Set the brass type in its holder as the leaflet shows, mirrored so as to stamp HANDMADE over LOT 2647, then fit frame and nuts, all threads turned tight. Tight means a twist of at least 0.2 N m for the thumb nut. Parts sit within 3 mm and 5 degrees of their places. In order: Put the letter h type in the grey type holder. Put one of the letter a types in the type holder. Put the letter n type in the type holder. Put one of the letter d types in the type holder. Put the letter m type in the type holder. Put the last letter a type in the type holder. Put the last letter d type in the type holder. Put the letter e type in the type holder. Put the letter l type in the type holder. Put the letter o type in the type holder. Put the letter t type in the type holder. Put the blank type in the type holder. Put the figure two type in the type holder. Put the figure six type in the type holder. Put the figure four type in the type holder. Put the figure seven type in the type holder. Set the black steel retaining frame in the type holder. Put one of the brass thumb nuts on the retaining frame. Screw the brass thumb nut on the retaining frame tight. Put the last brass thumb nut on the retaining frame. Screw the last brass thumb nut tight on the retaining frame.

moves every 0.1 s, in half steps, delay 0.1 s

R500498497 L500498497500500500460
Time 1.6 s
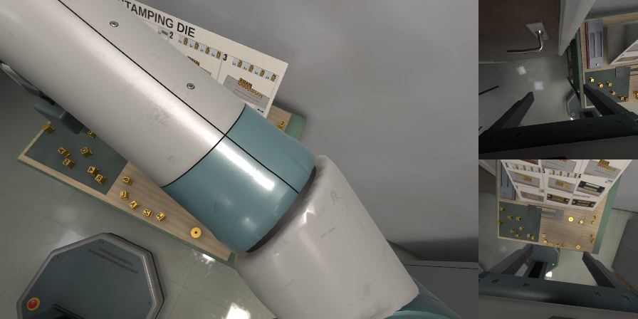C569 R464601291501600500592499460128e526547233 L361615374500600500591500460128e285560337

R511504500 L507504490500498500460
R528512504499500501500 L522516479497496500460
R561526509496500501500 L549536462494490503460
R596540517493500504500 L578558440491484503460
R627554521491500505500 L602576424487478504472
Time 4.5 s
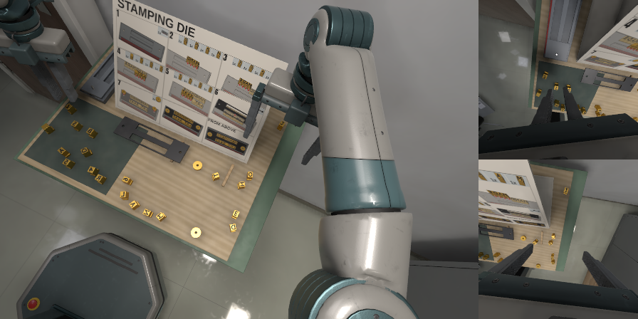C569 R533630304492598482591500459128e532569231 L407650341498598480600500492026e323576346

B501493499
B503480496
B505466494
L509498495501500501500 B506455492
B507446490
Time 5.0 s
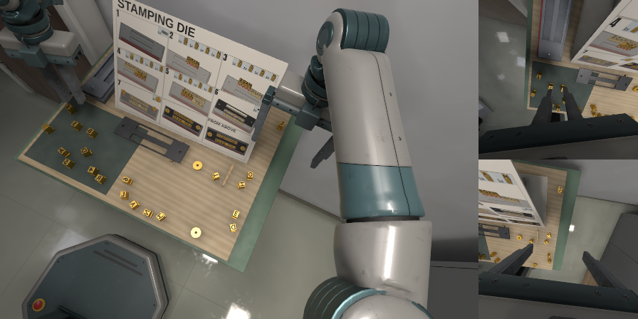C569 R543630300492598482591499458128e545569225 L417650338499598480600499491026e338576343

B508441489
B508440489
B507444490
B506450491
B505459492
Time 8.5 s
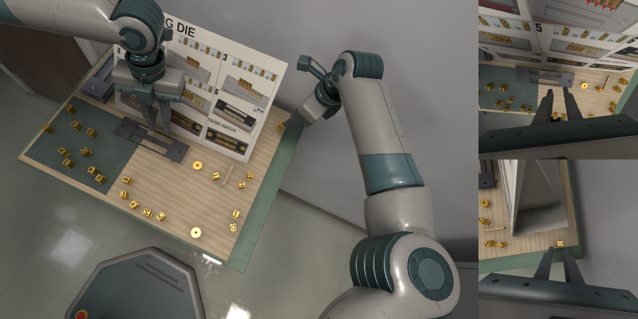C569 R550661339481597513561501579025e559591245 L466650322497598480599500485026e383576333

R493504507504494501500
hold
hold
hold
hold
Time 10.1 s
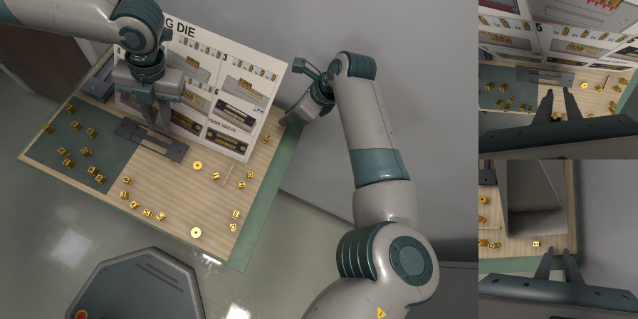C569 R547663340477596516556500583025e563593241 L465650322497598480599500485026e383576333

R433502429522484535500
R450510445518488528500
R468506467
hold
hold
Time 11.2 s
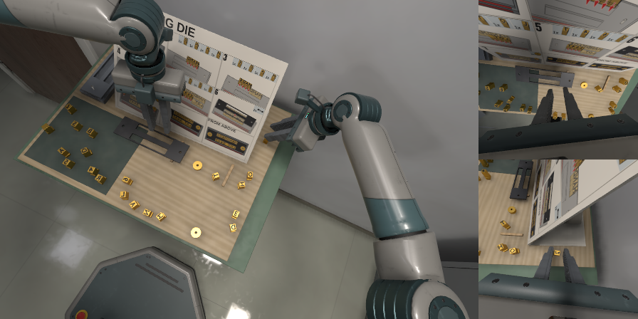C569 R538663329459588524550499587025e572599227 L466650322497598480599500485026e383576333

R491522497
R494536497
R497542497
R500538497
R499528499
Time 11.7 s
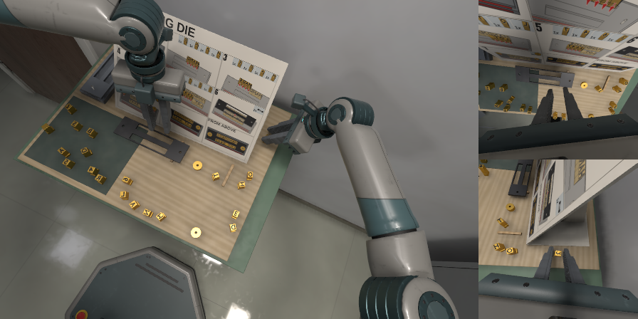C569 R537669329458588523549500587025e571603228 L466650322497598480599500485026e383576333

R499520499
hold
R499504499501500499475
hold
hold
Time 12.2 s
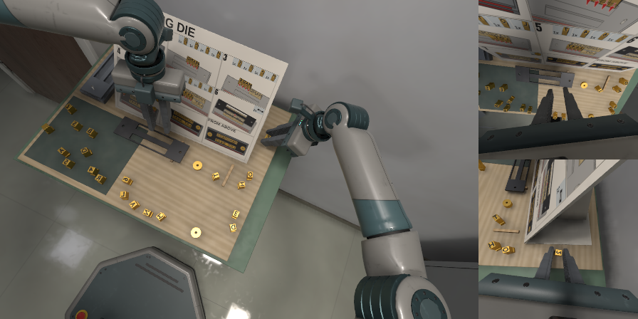C569 R537672329458588524549500587015e570604228 L466650322497598480599500485026e383576333

hold
R500496497
R500486497
R499470499
R499452499
R498442496e504470504
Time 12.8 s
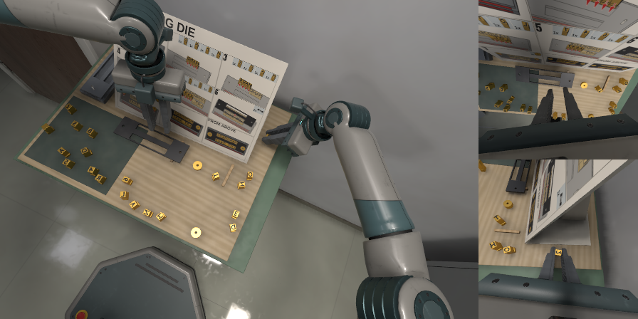C569 R537670329458588524549500587015e571604227 L466650322497598480599500485026e383576333

R511440483e512466493
R523442461
R533446424499500501500
R529452393
R487462376
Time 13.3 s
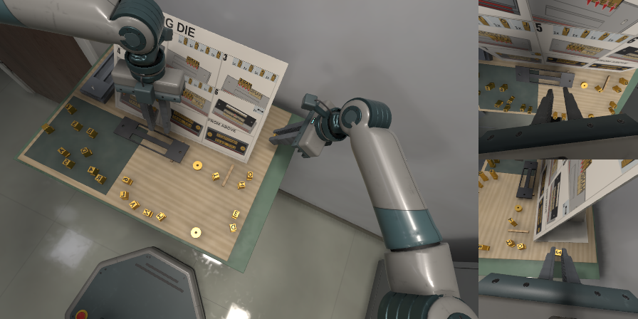C569 R540659322458588524549500587015e575598222 L466650322497598480599500485026e383576333

R435474376e542490402
R390488383e530492424
R365500393
R357516399
R361528406
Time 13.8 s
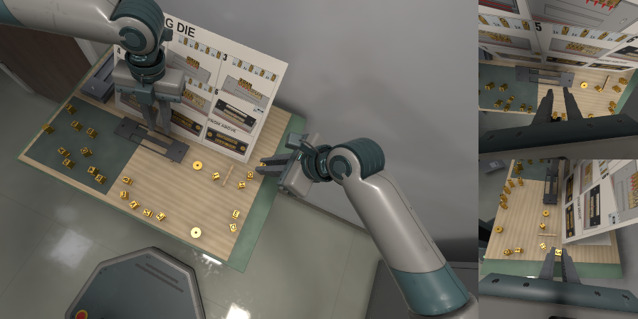C569 R526656300459588524549499587015e583595204 L466650322497598480599500485026e383576333

R383538420
R410546438
R444552461
R470558480
R487552491
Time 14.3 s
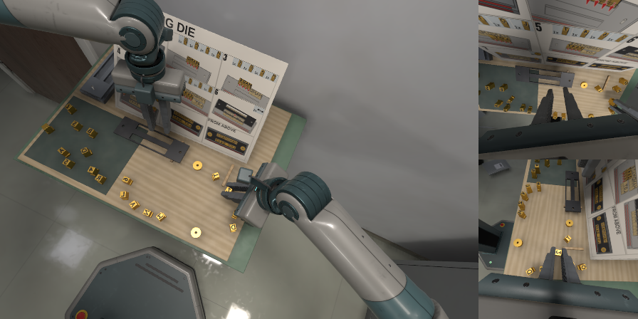C569 R508665287458588524549500587015e584600200 L466650322497598480599500485026e383576333

R496544496
R497528497
R499518499
hold
hold
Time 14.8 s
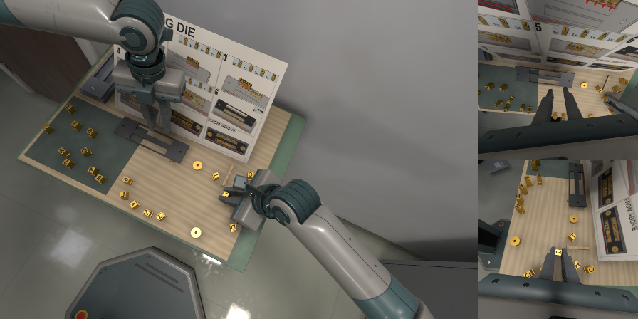C569 R507672286458588523549500587015e583605200 L466650322497598480599500485026e383576333

hold
R499500499500500500510
hold
hold
hold
R497494500
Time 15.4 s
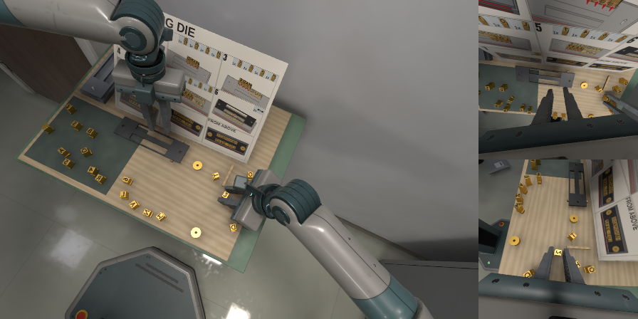C569 R507672286458588523549500587025e583605200 L466650322497598480599500485026e383576333

R497482500
R500466500e503478506
R514446508497500503500
R535434521492498509500
R567428543484498518500
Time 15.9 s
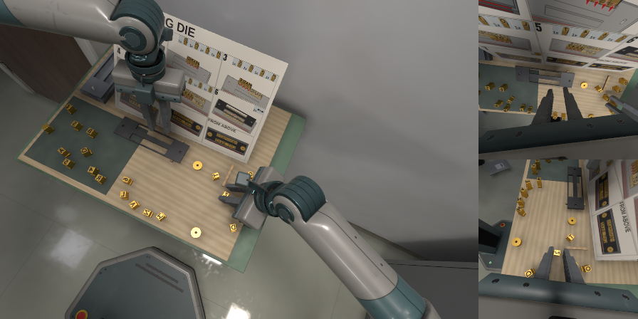C569 R508667287457587523549501587025e583602200 L466650322497598480599500485026e383576333

R593428562477496528525
R599436576474494531500
R592448583476494532500
R578458584477494530500
R558468582478496526500
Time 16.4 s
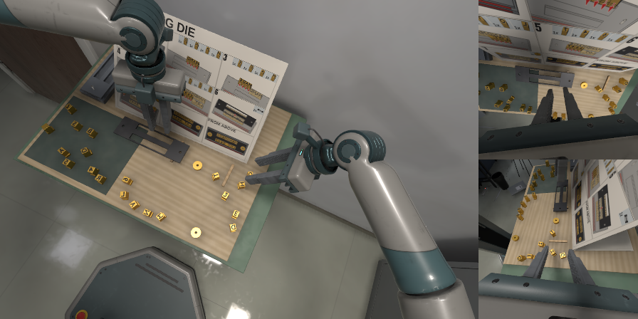C569 R526655300442581508544524587050e581599209 L466650322497598480599500485026e383576333

R542472581481496523500
R530478580482498519500e422490636
R524480574484498518500
R516484567485498513500
R510488548489498509500
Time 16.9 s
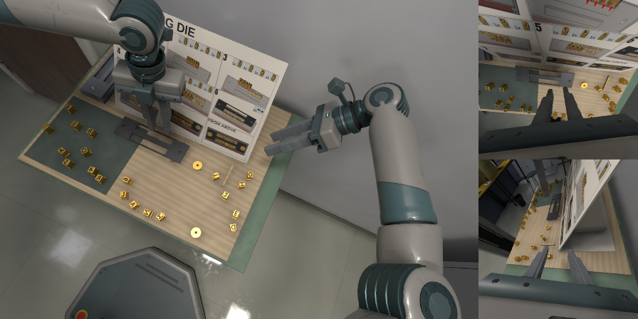C569 R534650316429570496536542583050e569598232 L466650322497598481599500485026e383576333

hold
hold
hold
hold
hold
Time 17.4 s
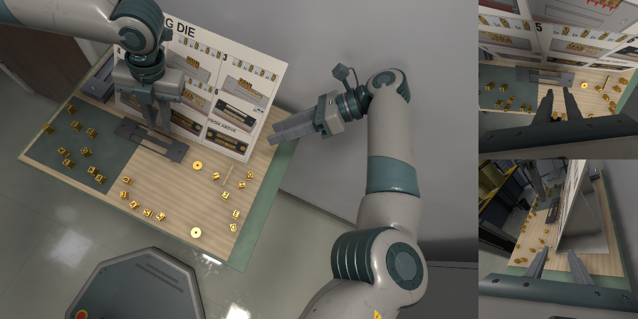C569 R535649321427568492534546582050e559597244 L466650322497598480599500485026e383576333

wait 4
R496498496
hold
hold
hold
R489506495
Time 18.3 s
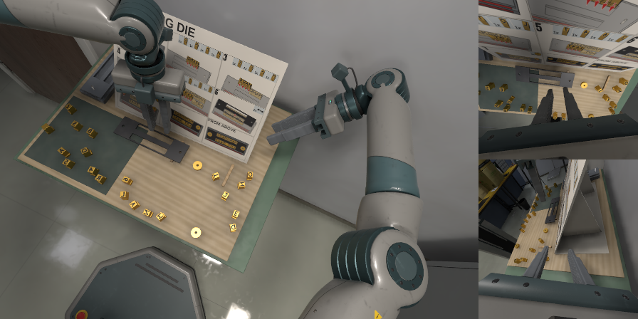C569 R535650321427568493534546582050e559597244 L466650322497598480599500485026e383576333

R477516495
R466526493
R457532493
R453536492
R453538492
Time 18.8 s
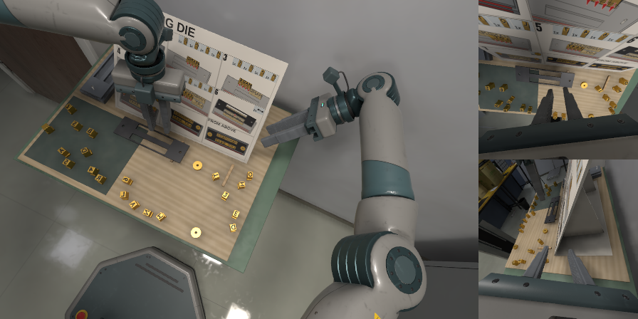C569 R531653321427568492534546582050e560599242 L466650322497598480599500485026e383576333

R457534493
R463530493
R474520495
hold
hold
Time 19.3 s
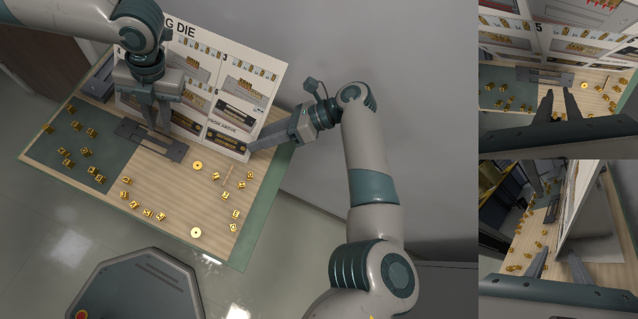C569 R523660320427568492534546582050e561605240 L466650322497598480599500485026e383576333

hold
hold
R499496499500500500460
R499496499500500500460
R497496497500500500464
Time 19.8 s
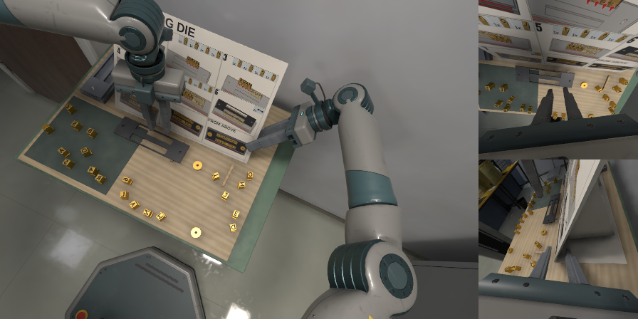C569 R523661320427568492534546582020e561605240 L466650322497598480599500485026e383576333

R497498497
hold
hold
hold
hold
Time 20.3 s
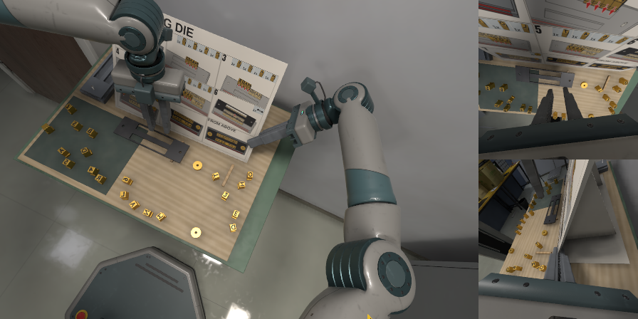C569 R523660319427567491534547581003e560605241 L466650322497598480599500485026e383576333

R501500499
R507500498
R517500497
R528500496
R537500496
R541500494
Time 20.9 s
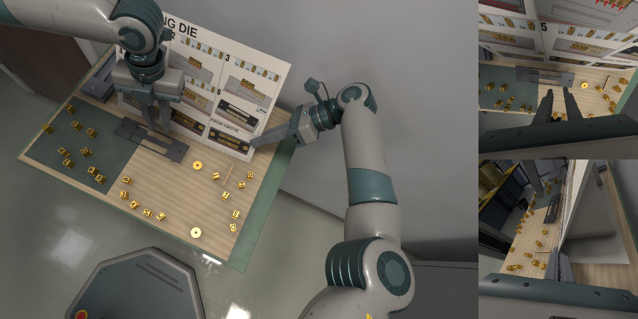C569 R526660319426567492534547581003e560605241 L465650322497598480599500485026e383576333

R538500494
R530500495
R521502495
Re496492504
R506502497503500497540
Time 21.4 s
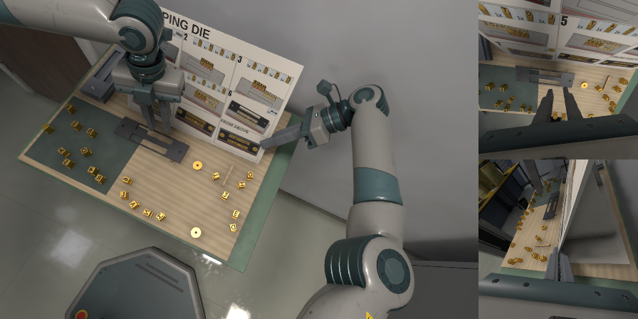C569 R532660319426567492534547581003e559604242 L465650322497598480599500485026e383576333

R503502497503500497540
R500500497503500497536
hold
R497496497
hold
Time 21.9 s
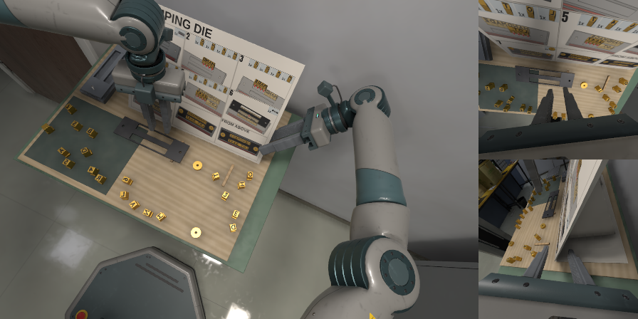C569 R532661319427568493535546582050e561603241 L466650322497598480599500485026e383576333

R501492499
R508486500
R517480499
R523474499
R528470499
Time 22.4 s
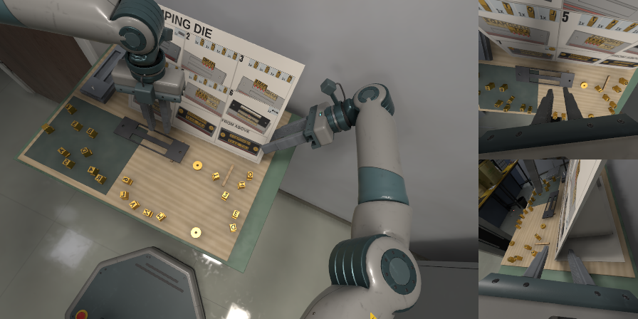C569 R534659319427568493535546582050e560602241 L466650322497598480599500485026e383576333

R530468500
R528468499
R525470499
R524470498
R525470499
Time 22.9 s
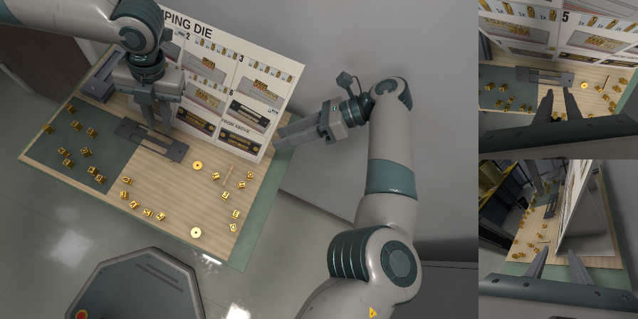C569 R541653320427568493535546582050e558598245 L466650322497598480599500485026e383576333

R521474498
hold
hold
R498496493
hold
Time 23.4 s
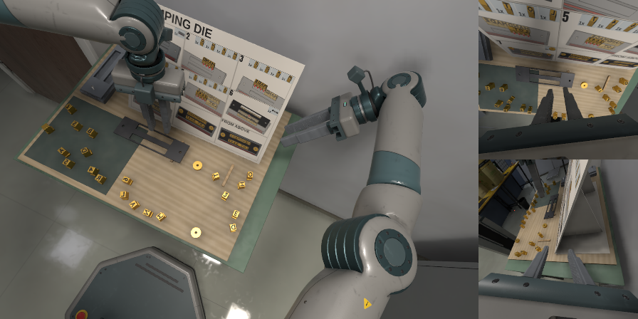C569 R544650320427568493535546582050e555595248 L466650322497598480599500485026e383576333

hold
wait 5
R494498492
hold
hold
hold
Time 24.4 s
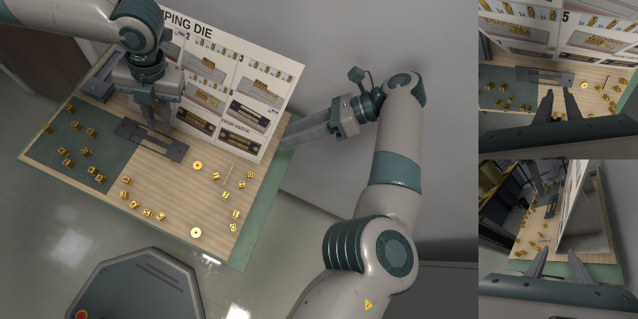C569 R544650320427568493535546582050e556595248 L466650322497598480599500485026e382576333

hold
R505494480498504496500 L512502490503498500500
R513490463497508492500 L530504479503494500500
R526484440495516485500 L554508466506490500500
R534480422494520480500e595480378 L572510455507488498500
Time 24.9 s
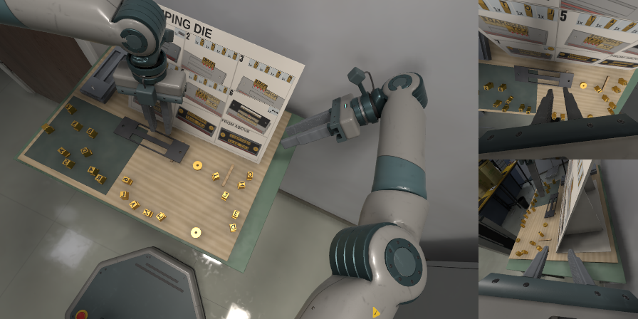C569 R545650318429570493537546581050e560596243 L467650321497598481599500486026e384576333

R541478409492524476500 L583512449510486498500
R550474394492530471500 L600516440513484498500
R559470375489534465500 L618520430513480498500e629502470
R569464359487538461500 L635526420514478500500e646502458
R573462349486540459500 L642528416516476498500
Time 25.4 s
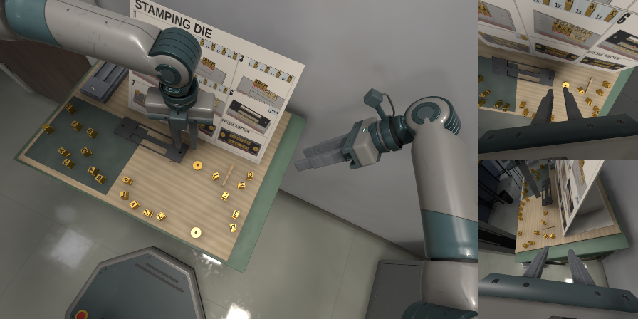C569 R554646301442581500558541570050e580590215 L485653311499599487600501496026e401577331

R576462346487542458500 L642534416516476498500
R576462346486542457500 L636538419516476498500
R576460346486542457500e519454354 L614540431514480500500
R576460346483542457500 L586538446511484500500e601520439
R574460348484542458500 L553528467507490498500
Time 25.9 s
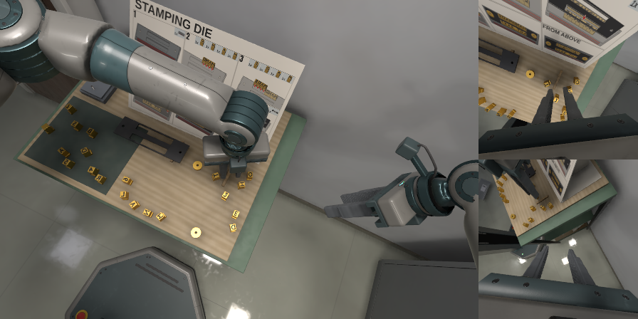C569 R569639271469595506585525547050e589580182 L512660296499600497599501512026e431579319

R571460350484540458500 L526514484
R561466373486534465500 L510506493
R549472401489526471500
R532480437492516482500
hold
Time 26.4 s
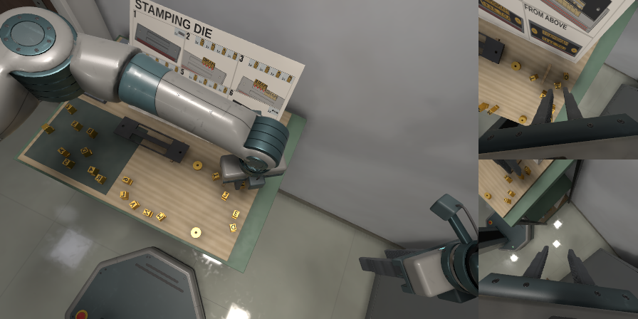C569 R584632243497600502598502521050e589576157 L519664291500600500599500517026e438581314

hold
R500496494499502499500 L497498500
hold
hold
hold
hold
